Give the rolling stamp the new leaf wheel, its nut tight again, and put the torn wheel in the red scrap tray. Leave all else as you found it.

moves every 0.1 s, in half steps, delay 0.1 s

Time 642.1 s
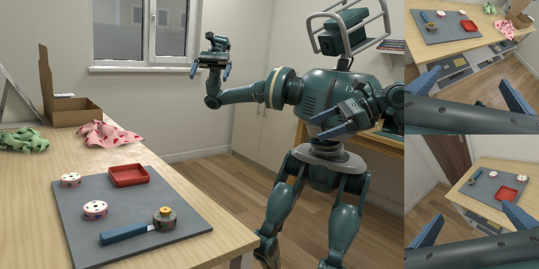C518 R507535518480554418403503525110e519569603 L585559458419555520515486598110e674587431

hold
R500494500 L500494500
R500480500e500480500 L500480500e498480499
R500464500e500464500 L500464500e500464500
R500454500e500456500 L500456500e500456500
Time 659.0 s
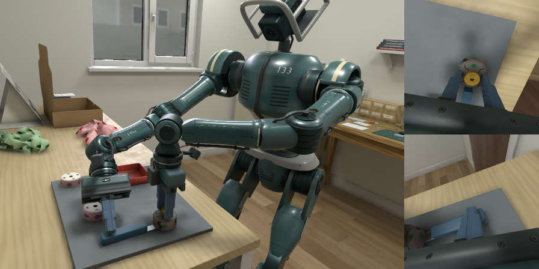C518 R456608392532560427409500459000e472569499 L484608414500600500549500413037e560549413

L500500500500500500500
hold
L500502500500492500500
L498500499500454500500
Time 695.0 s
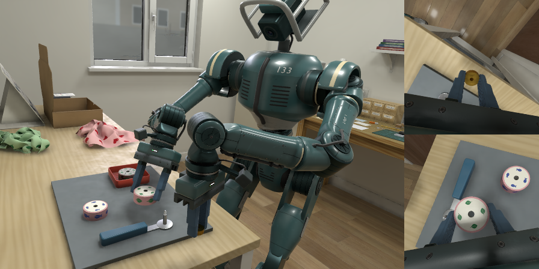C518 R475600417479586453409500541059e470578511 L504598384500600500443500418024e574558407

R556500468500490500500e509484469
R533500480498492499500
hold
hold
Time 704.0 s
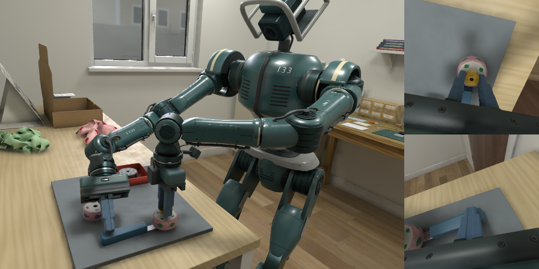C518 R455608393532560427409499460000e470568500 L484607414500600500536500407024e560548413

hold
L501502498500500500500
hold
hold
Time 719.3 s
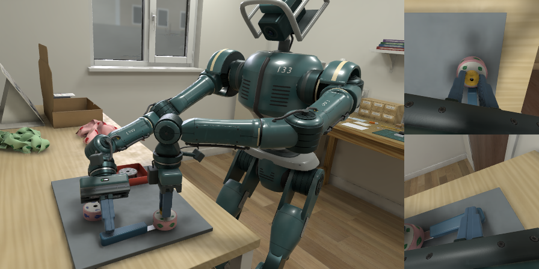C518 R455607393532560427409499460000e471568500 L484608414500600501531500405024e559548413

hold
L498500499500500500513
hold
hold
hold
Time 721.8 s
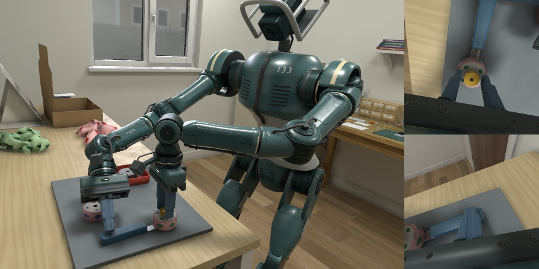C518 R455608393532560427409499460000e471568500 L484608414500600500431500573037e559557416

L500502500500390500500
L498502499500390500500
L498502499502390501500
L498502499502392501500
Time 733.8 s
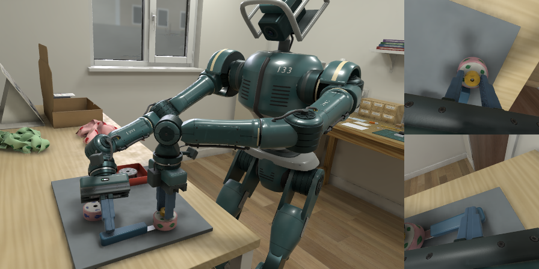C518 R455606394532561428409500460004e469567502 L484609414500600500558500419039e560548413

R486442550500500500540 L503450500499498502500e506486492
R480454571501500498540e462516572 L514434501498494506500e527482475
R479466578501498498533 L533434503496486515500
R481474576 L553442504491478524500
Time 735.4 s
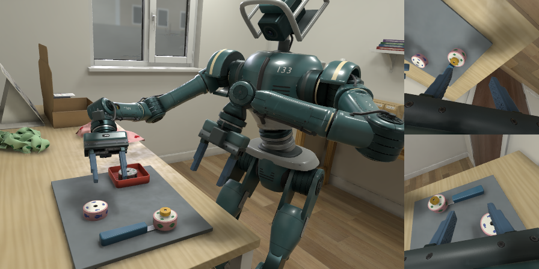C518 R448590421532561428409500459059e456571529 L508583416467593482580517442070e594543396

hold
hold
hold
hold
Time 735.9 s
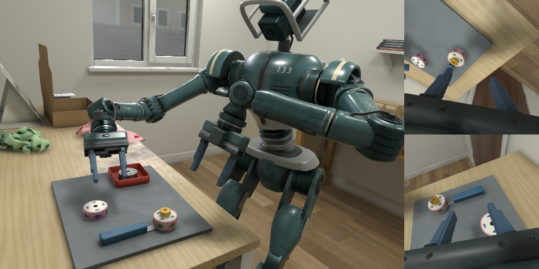C518 R448590421532561428409500459059e456571529 L508583416467593482580517442070e594543396

done
